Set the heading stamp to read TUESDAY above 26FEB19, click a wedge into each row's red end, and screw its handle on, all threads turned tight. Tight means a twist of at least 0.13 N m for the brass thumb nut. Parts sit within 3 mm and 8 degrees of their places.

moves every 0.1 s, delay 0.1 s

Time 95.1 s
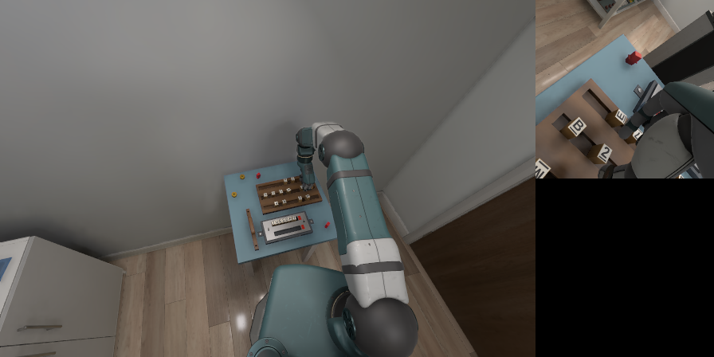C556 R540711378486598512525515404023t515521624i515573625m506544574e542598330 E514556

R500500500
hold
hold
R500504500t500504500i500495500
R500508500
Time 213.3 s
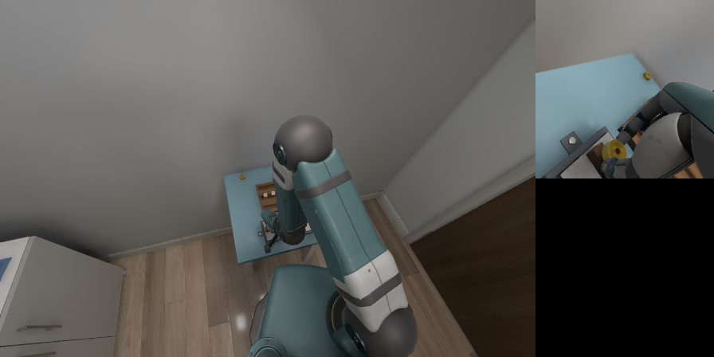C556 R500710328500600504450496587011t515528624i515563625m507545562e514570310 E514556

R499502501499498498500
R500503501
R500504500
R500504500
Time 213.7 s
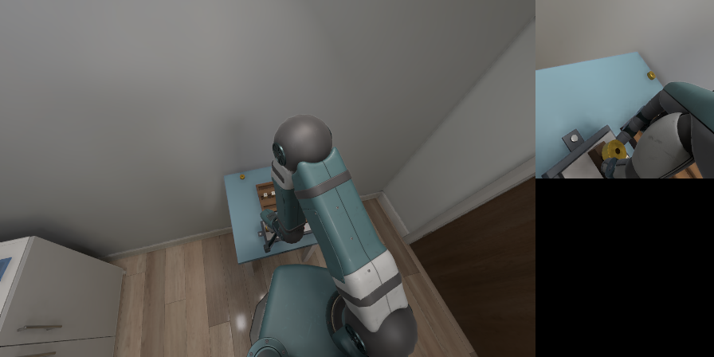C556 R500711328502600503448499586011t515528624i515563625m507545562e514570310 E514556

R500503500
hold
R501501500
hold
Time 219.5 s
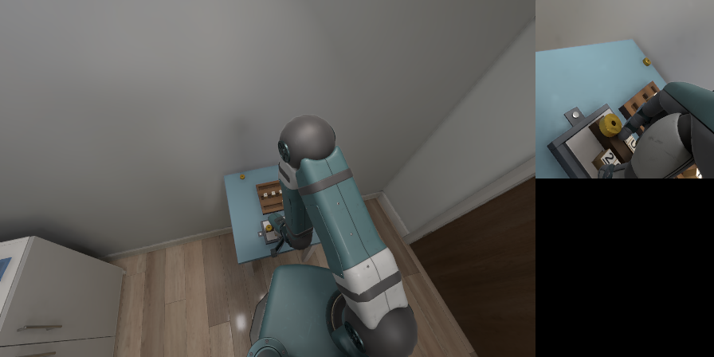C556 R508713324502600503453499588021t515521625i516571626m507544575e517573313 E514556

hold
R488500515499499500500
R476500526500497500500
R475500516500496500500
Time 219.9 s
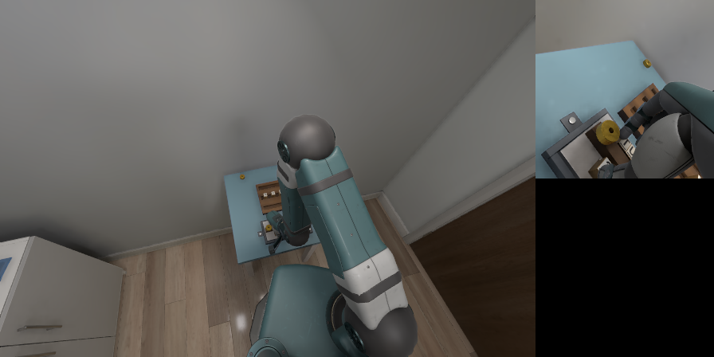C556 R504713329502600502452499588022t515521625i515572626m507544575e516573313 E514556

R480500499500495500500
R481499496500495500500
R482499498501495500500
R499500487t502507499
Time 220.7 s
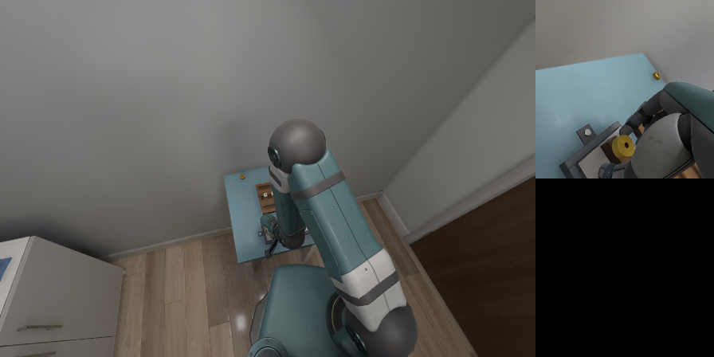C556 R501712324502600503447498585023t516523624i515578626m507544575e512573311 E514556

R518500502499505500500i500493499
R502500513t500499500i501492499
R484500525500499500500i501492499
R478500517500496500500i500497499
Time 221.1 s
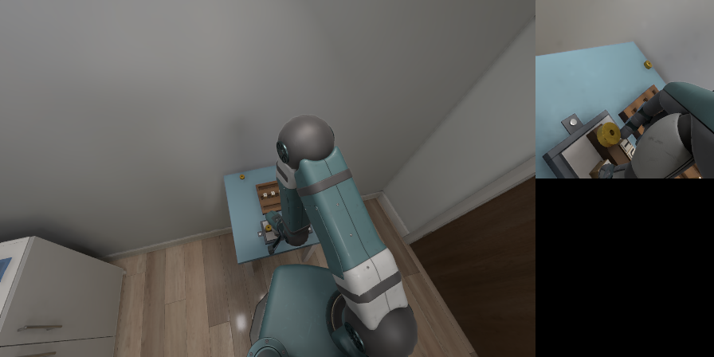C556 R504713328502600502452499588021t515522624i515572625m507544575e515573313 E514556

R480500501500495500500i500501500
R482499496500495500500
R483499497501495500500
R498500487t502507500
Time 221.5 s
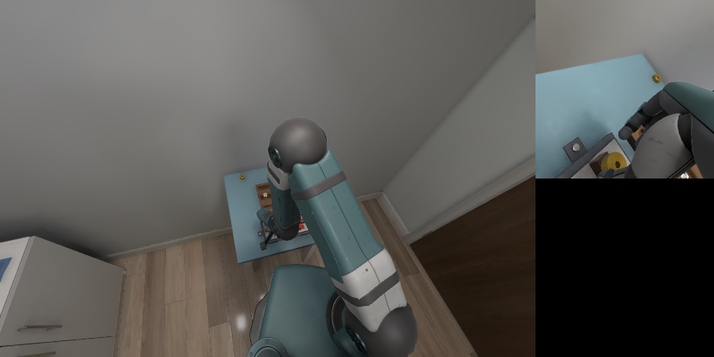C556 R496713330502600502446500584027t515516625i515572625m507544575e512572310 E514556

R516500476500501500500
R523500484500504500500
R520500499500505500500t499500500
R519501503500506500500
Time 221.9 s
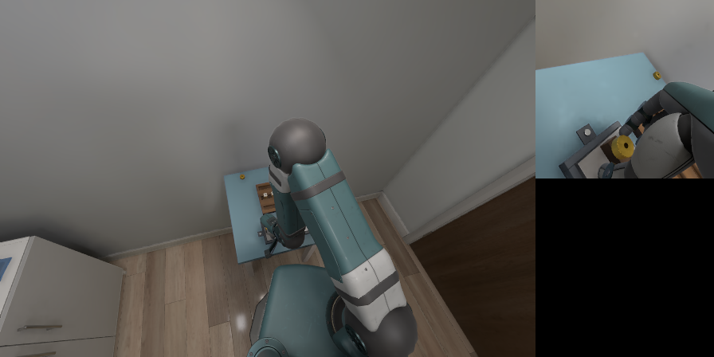C556 R501712324502600503447499585023t516523625i516577626m507544575e512573311 E514556

R518500501500505500500i499494500
R502500512t500499500i500492500
R484500525499499500500i500493500
R478500517500496500500i500497500
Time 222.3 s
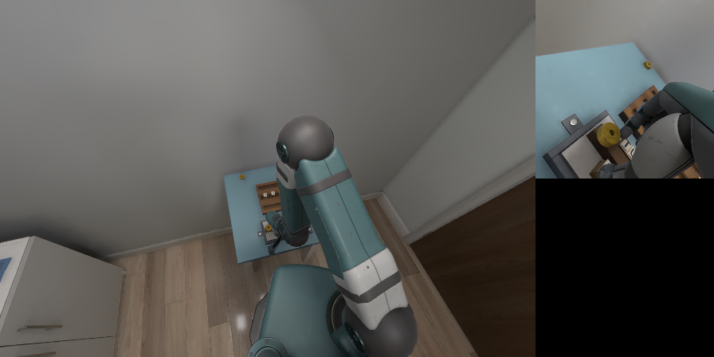C556 R504713328502600503452499588022t515522624i515572626m507544575e515573313 E514556

R481500501500495500500i500501500
R482499496500495500500
R482499498500495500500
R498500487t502507499
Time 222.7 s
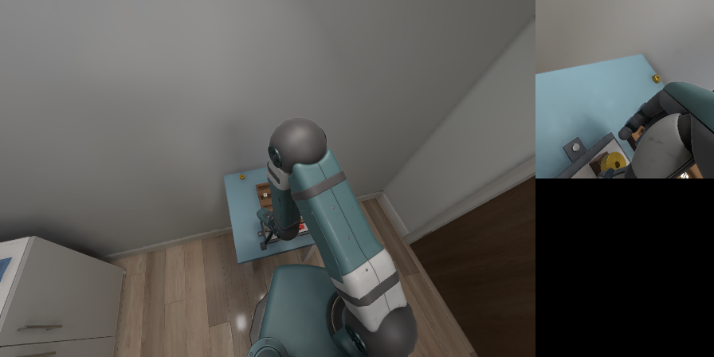C556 R496713330502600502446500584028t515515625i515572626m507544575e512572310 E514556

R517500475500501500500
R523500483500504501500
R519500500500505500500t499500500
R519501504500506500500
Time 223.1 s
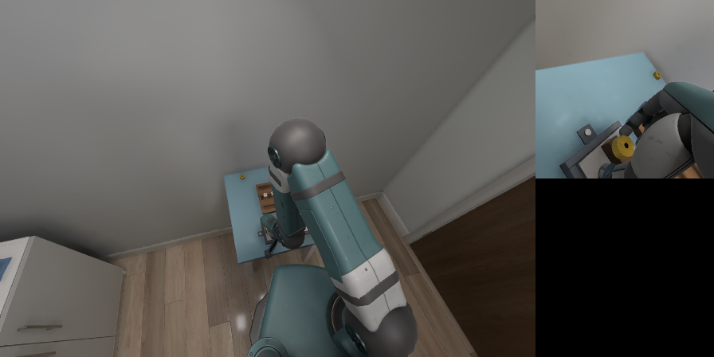C556 R501712324502600503448499585023t516522624i515577626m507544575e512573310 E514556

R519500502500505500500i500493499
R503500512i501492499
R483500525500499500500t500499500i501493499
R477500517500496500500i500498499
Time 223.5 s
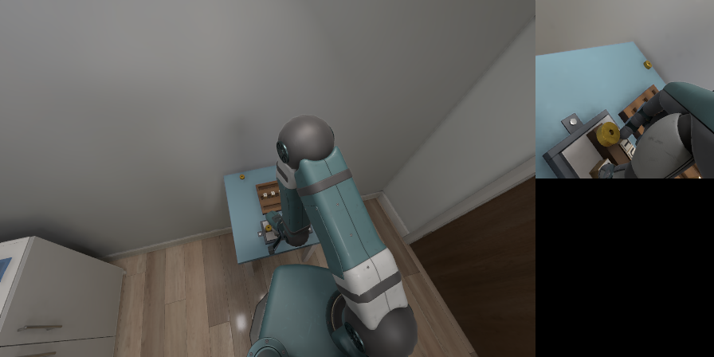C556 R504713328502600502452499588021t515522624i515572625m507544575e515573313 E514556

R481500501500495500500i500501500
R482499496500495500500
R482499499500495500500t503505500i500502501
R494500494t503507500
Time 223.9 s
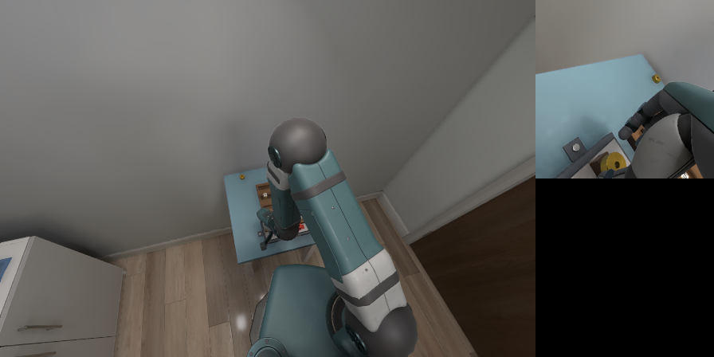C556 R496713330502600502446500584028t514515625i515571625m507544575e512572310 E514556

R510500487500501500500t501508499
R517500491500503501500t500506500
R514501499500504500500t499501500
R507501503500502500500t499499500
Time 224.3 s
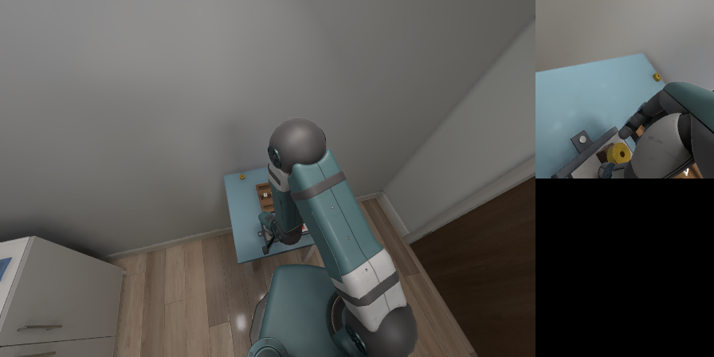C556 R499713327502600502447499585020t516523624i515573626m507544575e512572310 E514556

Rt499498500
R501500500
hold
R500500499
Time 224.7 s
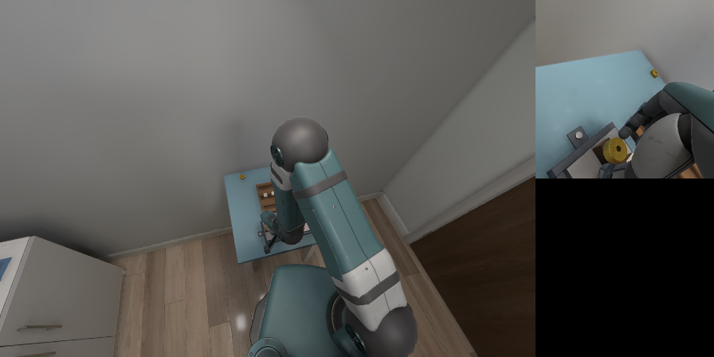C556 R500713327502600502448499586022t516522624i515573626m507544575e513573311 E514556

R495499497500498500500
R491499493500497500500
R497499489
R505500488
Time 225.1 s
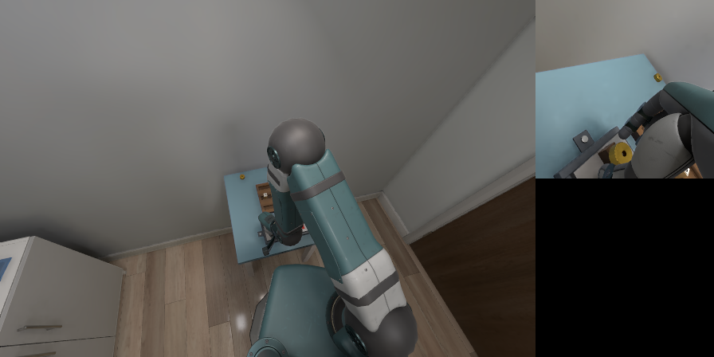C556 R498713325502600502446499584022t515522624i515573626m507544575e512572310 E514556

R512500496500502500500
R515500505500505500500
R519500505500506500500
R518500503500505500500i500493499
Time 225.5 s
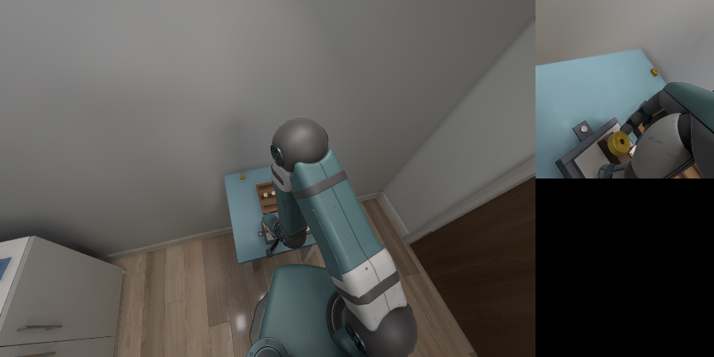C556 R503712325502600503449499586024t515522624i515578626m507544575e513573311 E514556

R501500511500502500500i500492499
R481500521500498500500i500493499
R477500515500496500500i500498499
R482500502500495500500i500501500
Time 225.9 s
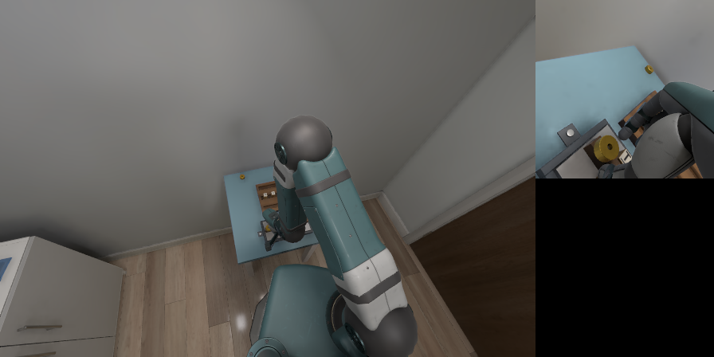C556 R501713330502600502450499587021t515521624i515571625m507544575e515572312 E514556

R484499498500495500500
R485499498500496500500
R500500489t501506499
R517500480500501500500i500501500
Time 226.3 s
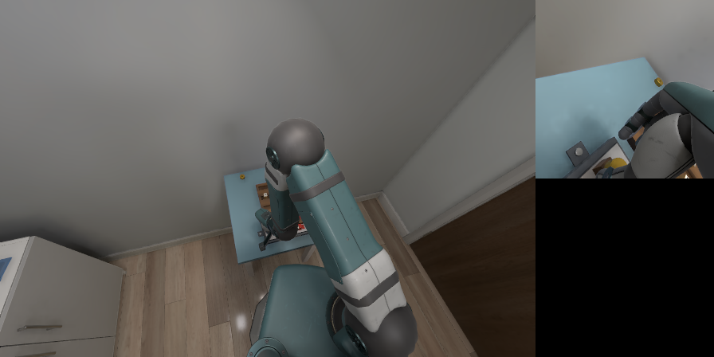C556 R495712329502600502445499583025t515518625i515572625m507544575e511572309 E514556

R523500486500504500500
R519500498500505500500t500500501
R517500502500505500500t500499501i500497500
R515500502500504500500i500494500
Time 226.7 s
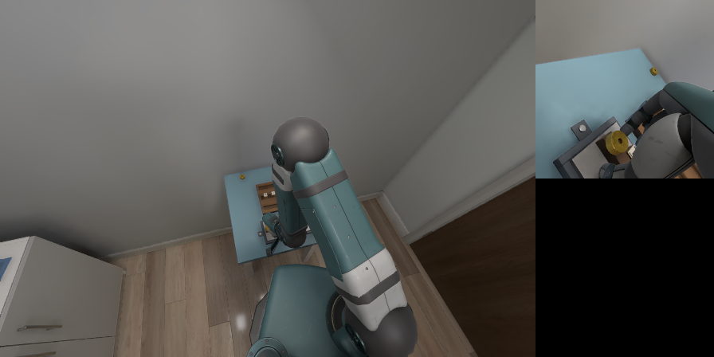C556 R503712325502600502449499586024t515522624i515577626m507544575e514573311 E514556

R500500511t500499500i500493500
R483500520500498500500i501494499
R478500514500496500500i500498500
R482500502500495500500i500501500
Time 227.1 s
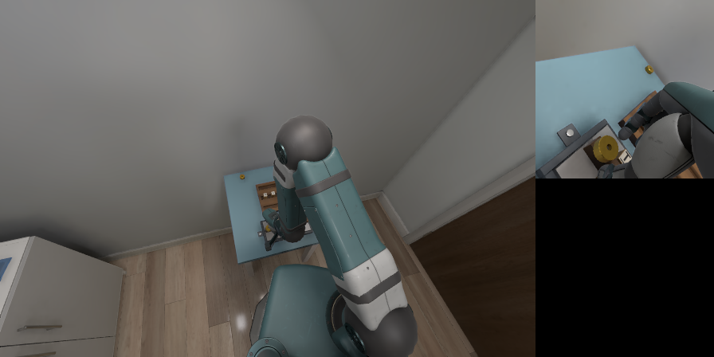C556 R501713330502600502450499586022t515521625i515571625m507544575e515572312 E514556

R484499497500495500500
R485499498500496500500t502505499
R500500489500499500500t501506499
R517500480500502501500t500507499
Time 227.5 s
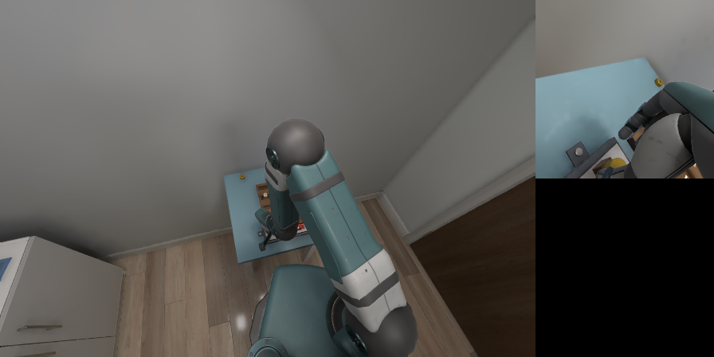C556 R495712329502600502445499583025t516518625i515572626m507544575e511572309 E514556

R522500486500504501500t500503500
R519500498500505500500t499500500
R517501502500505499500
R515500502500504500500t500498500i500495499
